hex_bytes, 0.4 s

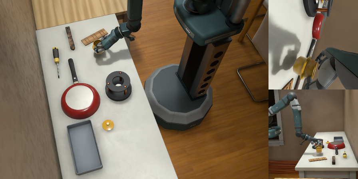R -180 1211 986, -73 57 39, -47 0 -88, 31, tips 16 15 110, 15 78 110, 6 44 65. Base. Camera 1293, 1 87 50, 100 -2 0

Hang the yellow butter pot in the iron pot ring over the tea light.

7B3814797800800800D3A80080080080080080080080D7EE800800800
